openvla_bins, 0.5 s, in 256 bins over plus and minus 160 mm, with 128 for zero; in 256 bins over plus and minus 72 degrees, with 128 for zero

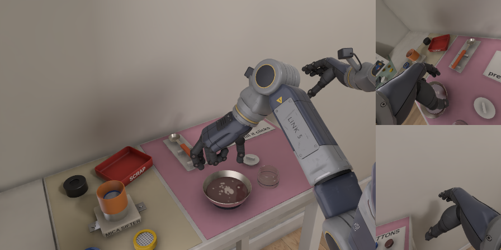R 348 -123 937, -58 39 72, 21 -78 59, 96, tips 15 -12 123, 21 106 124, 4 106 125, -13 107 122, -28 104 102. L 77 81 739, 13 79 60, 99 -11 -6, 72, tips 15 -5 124, 24 -90 125, 6 -94 125, -10 -40 66, -21 -39 60. Base. Camera 1358, -7 -84 -53

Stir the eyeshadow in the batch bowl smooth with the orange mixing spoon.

95 131 128 148 115 103 255 128 128 128 128 128 128 128 128 128 128 128 128 128 128 128 84 104 180 125 99 113 96 128 118 128 128 139 128 128 144 128 128 128 128 128 128 128 128 128 128
